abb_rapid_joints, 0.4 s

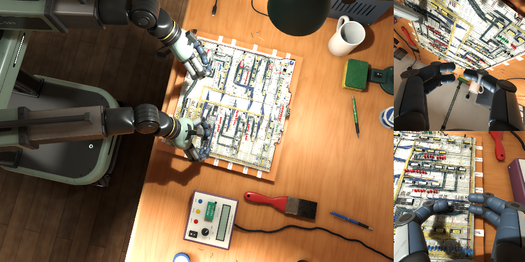R joints -19 81 147 -21 -42 114, 744 10 49, 67 -2 -74, 7 -99 8, 33, tips 0 -28 131, 12 22 130, -12 23 131. L joints 8 93 75 16 -54 -82, 696 208 154, 64 -13 -76, -23 91 -35, 13, tips 0 16 130, 12 -14 131, -12 -14 131. Torso joints 558. Camera 742 -118 1010, -4 16 -99, 98 21 0
T_ROB_R: MoveAbsJ [-19.2,81.1,147.2,-20.6,-42.4,114.0], vmax, fine, tool0;
T_ROB_R: g_MoveTo 33.4;
T_ROB_R: Set_thumb [0.0,-27.8,130.7];
T_ROB_R: Set_index [11.5,22.2,130.2];
T_ROB_R: Set_middle [-11.5,23.4,131.0];
T_ROB_L: MoveAbsJ [8.1,92.5,74.9,15.8,-54.5,-81.9], vmax, fine, tool0;
T_ROB_L: g_MoveTo 12.9;
T_ROB_L: Set_thumb [0.0,15.6,129.6];
T_ROB_L: Set_index [11.5,-14.4,130.9];
T_ROB_L: Set_middle [-11.5,-14.4,130.8];
Set_torso [558.0];

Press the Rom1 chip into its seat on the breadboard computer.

T_ROB_R: MoveAbsJ [-18.0,81.9,153.2,-11.7,-42.5,111.9], vmax, fine, tool0;
T_ROB_R: g_MoveTo 31.4;
T_ROB_R: Set_thumb [0.0,-24.8,130.0];
T_ROB_R: Set_index [11.5,23.2,130.1];
T_ROB_R: Set_middle [-11.5,23.6,131.0];
T_ROB_L: g_MoveTo 13.2;
T_ROB_L: Set_thumb [0.0,15.4,130.3];
T_ROB_L: Set_index [11.5,-13.9,130.6];
T_ROB_L: Set_middle [-11.5,-15.0,130.9];
